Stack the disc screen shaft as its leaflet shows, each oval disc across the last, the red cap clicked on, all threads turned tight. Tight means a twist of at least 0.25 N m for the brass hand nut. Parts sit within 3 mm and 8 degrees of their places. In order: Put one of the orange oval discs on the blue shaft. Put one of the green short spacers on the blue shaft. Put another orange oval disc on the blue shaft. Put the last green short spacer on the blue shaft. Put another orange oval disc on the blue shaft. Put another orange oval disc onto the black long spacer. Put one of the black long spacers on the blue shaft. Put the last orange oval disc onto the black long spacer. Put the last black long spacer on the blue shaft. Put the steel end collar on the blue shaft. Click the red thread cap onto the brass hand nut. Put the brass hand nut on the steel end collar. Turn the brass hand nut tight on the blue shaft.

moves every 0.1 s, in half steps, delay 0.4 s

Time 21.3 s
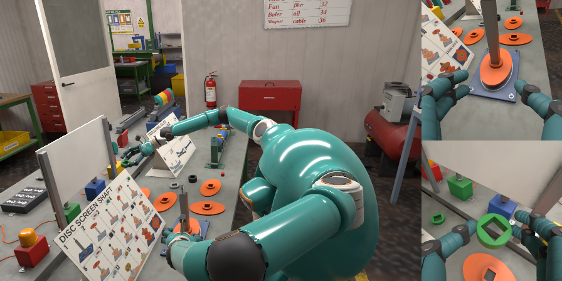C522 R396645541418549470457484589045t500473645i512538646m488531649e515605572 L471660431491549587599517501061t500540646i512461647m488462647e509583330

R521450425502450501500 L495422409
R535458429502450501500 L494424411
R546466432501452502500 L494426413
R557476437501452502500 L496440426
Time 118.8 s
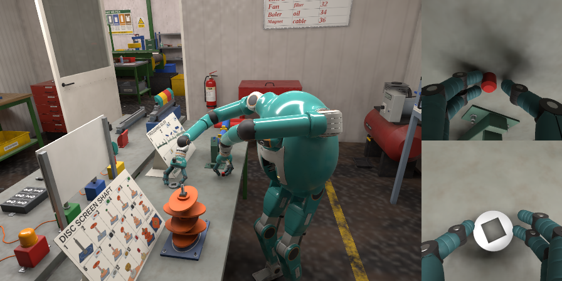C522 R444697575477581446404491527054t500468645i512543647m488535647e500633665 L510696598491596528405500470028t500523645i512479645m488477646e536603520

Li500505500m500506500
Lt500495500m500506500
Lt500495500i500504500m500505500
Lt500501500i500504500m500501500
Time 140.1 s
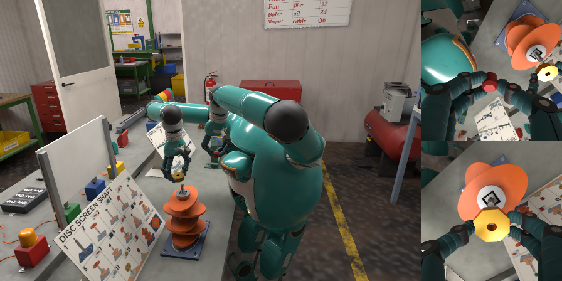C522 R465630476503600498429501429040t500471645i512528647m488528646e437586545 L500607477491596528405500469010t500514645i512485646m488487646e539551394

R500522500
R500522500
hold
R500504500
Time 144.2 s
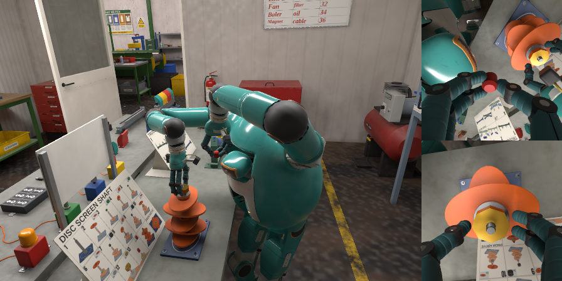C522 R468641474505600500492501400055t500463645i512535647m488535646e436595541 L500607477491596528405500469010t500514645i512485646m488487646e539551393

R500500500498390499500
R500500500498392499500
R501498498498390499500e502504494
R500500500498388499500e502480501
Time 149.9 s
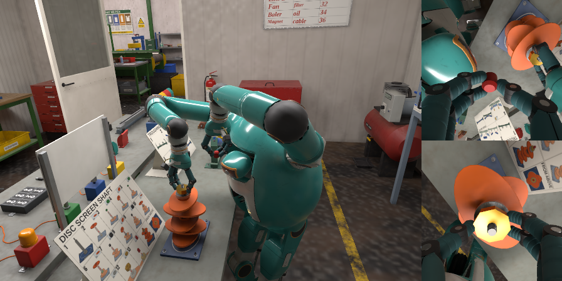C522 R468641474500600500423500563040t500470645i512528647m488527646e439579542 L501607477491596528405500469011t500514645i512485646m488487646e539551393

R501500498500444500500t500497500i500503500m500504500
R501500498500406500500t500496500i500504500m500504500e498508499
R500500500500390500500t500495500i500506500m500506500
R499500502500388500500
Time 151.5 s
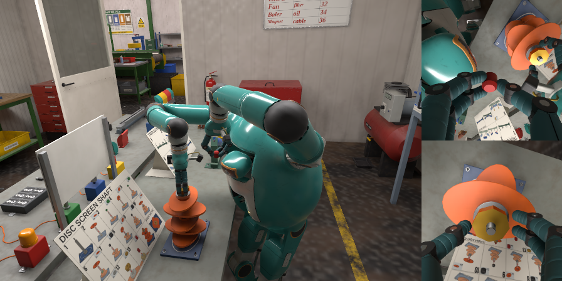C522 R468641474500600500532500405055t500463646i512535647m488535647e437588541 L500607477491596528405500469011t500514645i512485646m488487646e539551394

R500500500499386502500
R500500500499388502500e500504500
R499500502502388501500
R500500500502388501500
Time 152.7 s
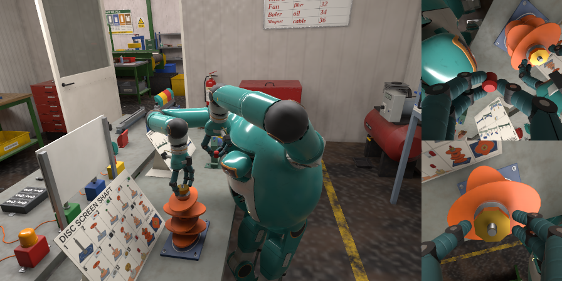C522 R468641474500600500526500597055t500463646i512535647m488535647e437594540 L500607477491596528405500470011t500514645i512485646m488487646e539551393

hold
R500500500500500500500
hold
Rt500504500i500495500m500496500
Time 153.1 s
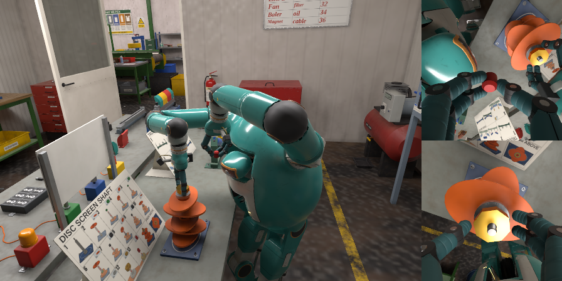C522 R468641474500600500476500597055t500463646i512535647m488535647e437596540 L500607477491596528405500470011t500514645i512485646m488487646e539551393

R500500500500504500500t500505500m500495500
R500500500500506500500t500505500i500495500m500495500
R498500499500506500500t500505500i500494500m500495500
R498500499500508500500t500505500i500495500m500495500
R500500500500510500500t500504499i500496499m500496499
R500500500500520500500t500511497i500492498m500491498
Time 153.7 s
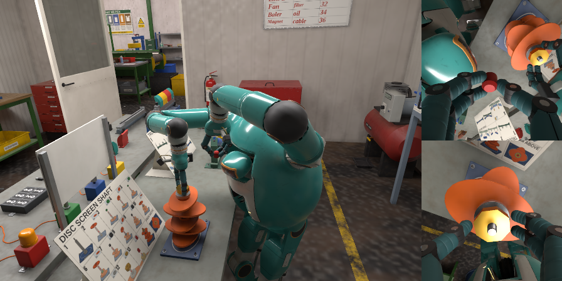C522 R468641474501600500477500597048t500467646i512532647m488532647e437596540 L500607477491596528405500469011t500514645i512485646m488487646e539551393

R500500500500554500500t500517494i500487496m500487496
R500500500500592500500t500515495i500489497m500489497
R500500500500610500500t500515496i500488497m500489497
R500500500500610500500m500489498e501484502
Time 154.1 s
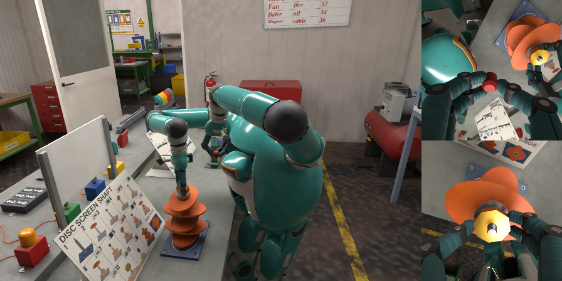C522 R468641474501600500484500599042t500470646i512529647m488529647e437596540 L500607477491596528405500469011t500514645i512485646m488487646e539551393

R500500500500610500500t500514497
R500500500500614500500i500489498m500490498
R500500500498614499500t500513497
R500500500498614499500i500490498m500491498
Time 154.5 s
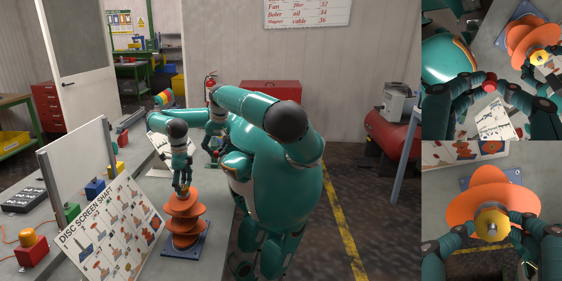C522 R468641474500600500550500587040t500471645i512528646m488528646e437594540 L500607477491596528405500469011t500514645i512485646m488487646e539551393

R500500500501612498500t500512497
R501500498501612498500t500511497
R501500498500610500500i500491498m500492498e501484502
R501500498500612500500
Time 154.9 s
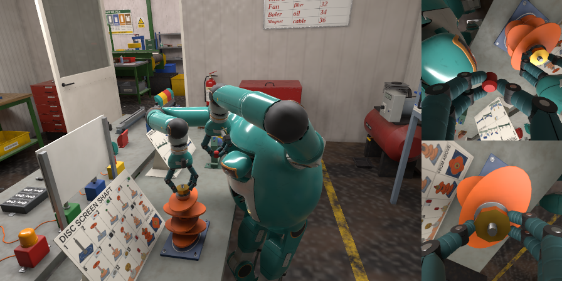C522 R468641474500600500598500519040t500471645i512528647m488528646e437592541 L500607477491596528405500469011t500514645i512485646m488487646e539551393

R501500498498614499500
R501500498498612499500
R501500498500612500500
R501500498500612500500e502484501
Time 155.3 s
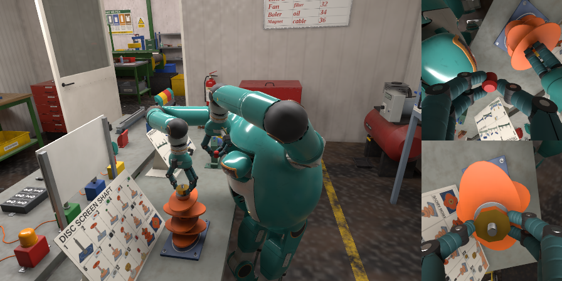C522 R468641474500600500579500439040t500471645i512528647m488528646e437589541 L500607477491596528405500470011t500514645i512485646m488487646e539551394

R501500498498612499500
R501500498498612499500
R499500498498612499500
R499500498500612500500
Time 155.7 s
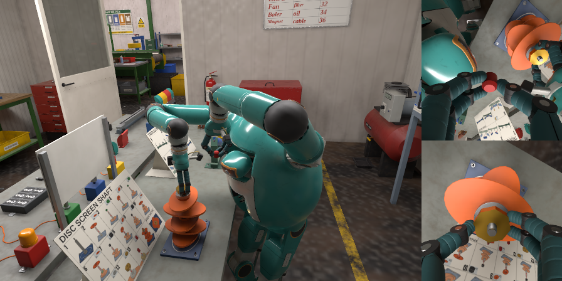C522 R468641474500600501506501400040t500470645i512528647m488528646e437587541 L500607477491596528405500469011t500514645i512485646m488487646e539551394

R501500498500612500500e501482502
R501500498498612499500
R500500500498612499500
R498500499500612500500
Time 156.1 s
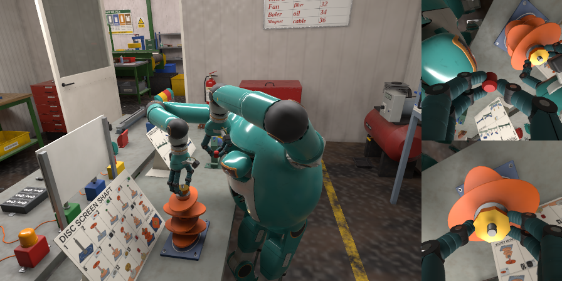C522 R468641474500600500429500429040t500470645i512528647m488528646e438584541 L500607477491596528405500469011t500514645i512485646m488487646e539551394

R501500498500612500500
R501500498500604500500
R500500500500566500500e504486501
R500500500500524500500
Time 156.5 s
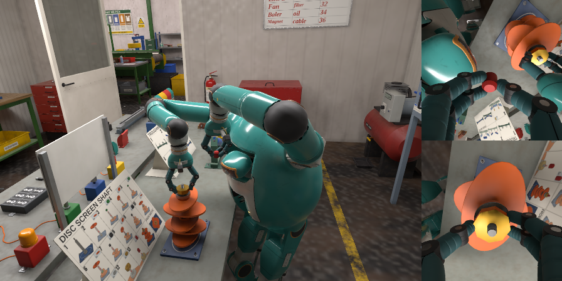C522 R468641474500600500400500507040t500470645i512528647m488528646e438581542 L500607477491596528405500470011t500514645i512485646m488487646e539551393

hold
hold
R500500500500496500500t500509498i500493498m500494499
R500500500500494500500t500503500i500498500m500498500
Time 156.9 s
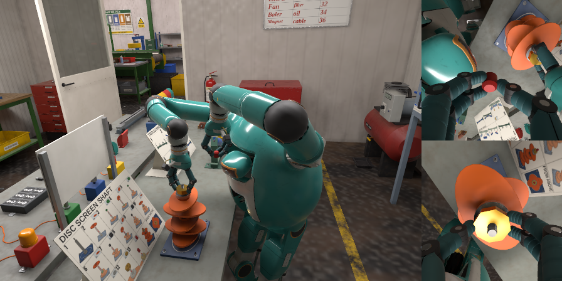C522 R468641474500600500422500563040t500471645i512528647m488528646e439579542 L500607477491596528405500469011t500514645i512485646m488487646e539551394

R500500500500490500500t500499500i500501500m500501500
R498500499500480500500t500498500i500502500m500502500
R498500499500444500500t500497500i500503500m500503500
R500500500500408500500t500496500i500504500m500504500
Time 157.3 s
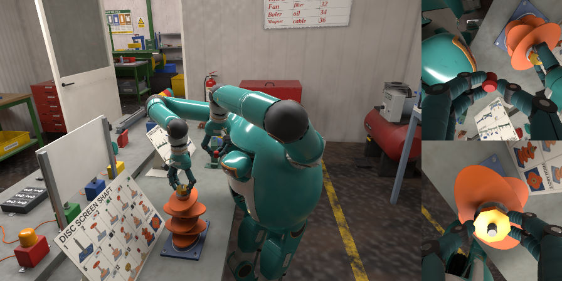C522 R468641474500600500421500562040t500471645i512528647m488528646e439579542 L500607477491596528405500469011t500514645i512485646m488487646e539551394

R500500500500390500500t500495500i500505500m500505500
R500500500499388502500e497510497
R500500500499388502500t500498500
R500500500502388501500
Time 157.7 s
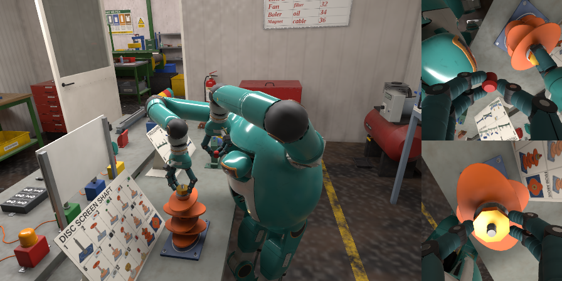C522 R468641474500600500406500534046t500468645i512531647m488531646e438581542 L500607477491596528405500469011t500514645i512485646m488487646e539551394

R500498500502386501500
R500500500500388500500e500510500
R500502500500388500500
R500502500500386500500 Lt500485493i500511496
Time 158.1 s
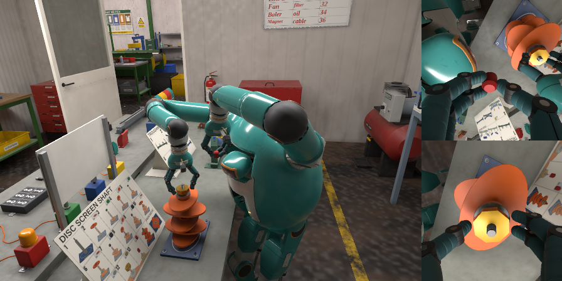C522 R468641474500600500412500452054t500464645i512535647m488535646e437584541 L500607477491596528405500470011t500514645i512485646m488487646e539551393

R500502500500386500500
R500498500500386500500
R500500500499388502500e499504498
R500500500499388502500
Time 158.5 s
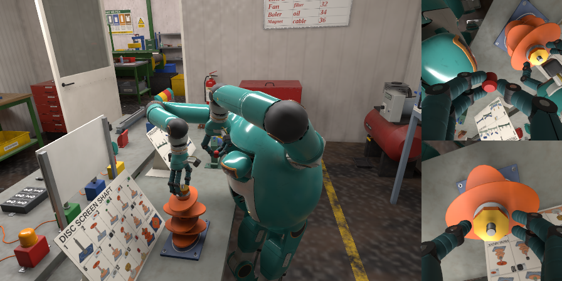C522 R468641474500600500478500402054t500464645i512535647m488535646e437587541 L501607477491596528405500469011t500514645i512485646m488487646e539551394

R500500500502388501500
R500498500502388501500
R500500500500388500500
R500500500500388500500e502508501
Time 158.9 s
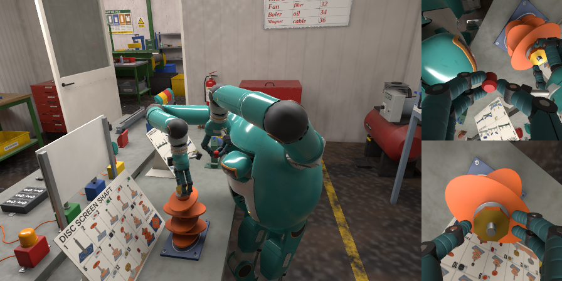C522 R468641474500600500560500420054t500464645i512535647m488535646e437589541 L500607477491596528405500470010t500514645i512485646m488487646e539551393

R500500500499388502500
R500500500499388502500
R500504500502386501500
R498500499500388500500
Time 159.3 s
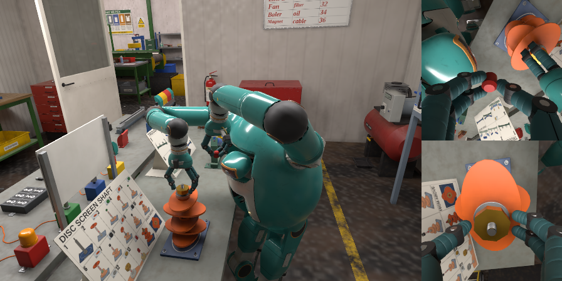C522 R468641474500600500600500492054t500464645i512535647m488535646e437592541 L500607477491596528405500469010t500514645i512485646m488487646e539551393

R500500500500388500500e498504499
R500500500499388502500
R500500500499388502500
R500500500500396500500
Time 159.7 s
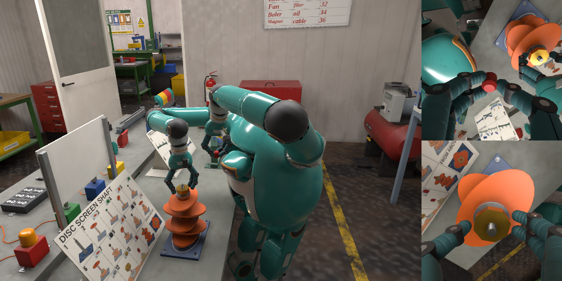C522 R468641473500600500571500570054t500464645i512535647m488535646e437594540 L500607477491596528405500469010t500514645i512485646m488487646e539551394

R500500500500434500500
R500500500500476500500
hold
hold
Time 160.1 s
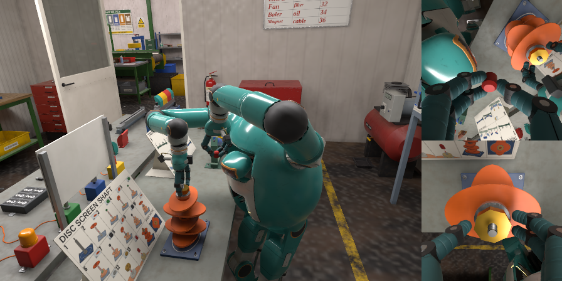C522 R468641474500600500495500600054t500464645i512535647m488535646e437596540 L501607477491596528405500470010t500514645i512485646m488487646e539551393

R500500500500504500500t500504500i500496500m500496500
R500500500500506500500t500505500i500495500m500495500
R500500500500506500500t500505500i500495500
R500500500500508500500t500505500i500495500m500495500
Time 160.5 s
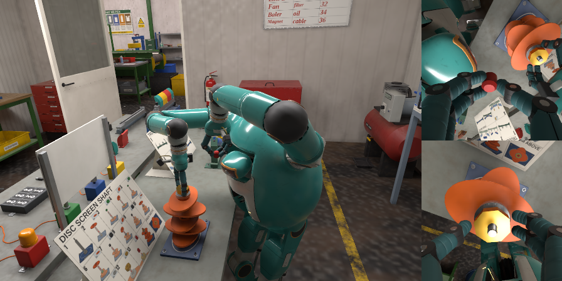C522 R468641473500600500476501597054t500464645i512535647m488535646e437596540 L500607477491596528405500469010t500514645i512485646m488487646e539551393

R500500500500510500500t500505500i500495500m500495500
R500500500500520500500t500501500i500499500m500499500
R500500500500556500500t500507498i500494498m500495499
R500500500500592500500t500515496i500489497m500490498e501486502
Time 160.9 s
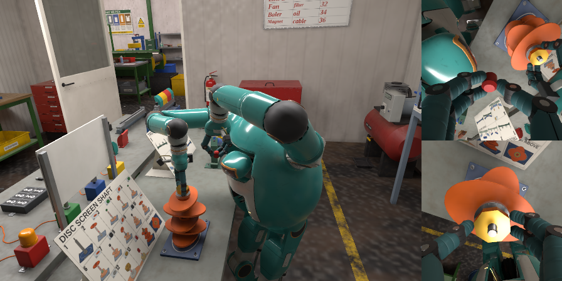C522 R468641473500600500480500598046t500468646i512531647m488531647e437596540 L500607477491596528405500469010t500514645i512485646m488487646e539551393

R499500502500608500500t500517495i500487497m500488497
R499498502500612500500i500489497m500490497
R500500500501612498500i500488498m500490498
R500500500501612498500t500514496i500489497m500491498
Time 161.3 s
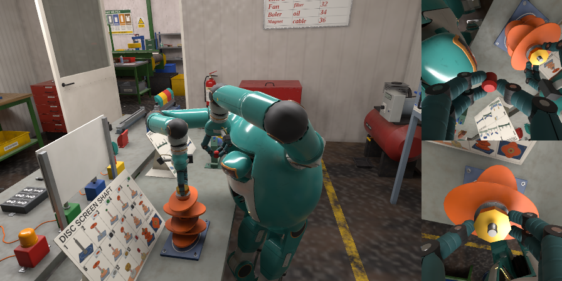C522 R468641473500600500511500599041t500470645i512528647m488529646e437595540 L501607477491596528405500469010t500514645i512485646m488487646e539551393

R500498500500612500500i500490498
R502498501500612500500t500513497m500492499
R502498501498612499500t500512497m500492498e499484504
R502500501498612499500
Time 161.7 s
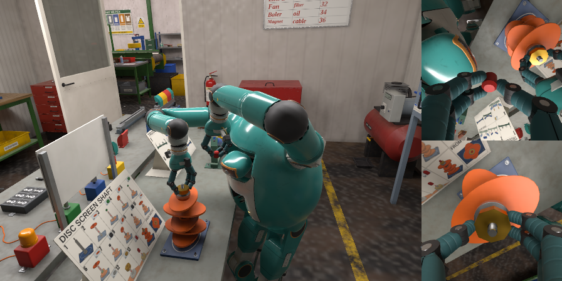C522 R468641473500600500582500557040t500471645i512528647m488528646e437593540 L500607477491596528405500469010t500514645i512485646m488487646e539551394

R502500501500612500500i500491498m500493498
R501498498501612498500t500512497
R501500498499612498500
R501500498498612499500i500492498m500494499
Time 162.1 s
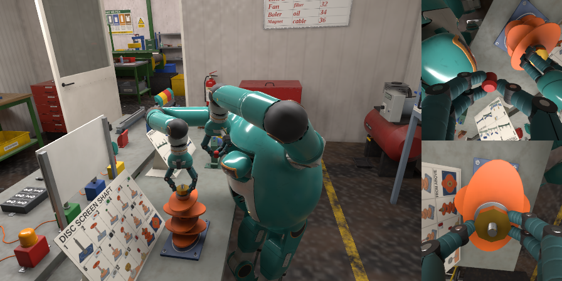C522 R468641474500600500597500476040t500471645i512528647m488528646e437591541 L500607477491596528405500470010t500514645i512485646m488487646e539551393

R501498498500614500500e504482501
R501498498500612500500
R501500498498612499500
R501500498498614499500
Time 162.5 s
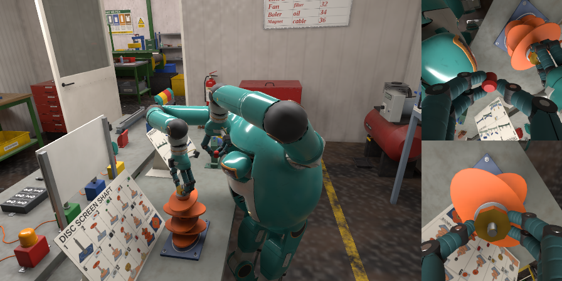C522 R468642474500600500547500412040t500470645i512528647m488528646e437589541 L500607477491596528405500470010t500514645i512485646m488487646e539551393

R499500498500612500500
R499500498500612500500
R499500498498614499500e501482502
R499500498498614499500
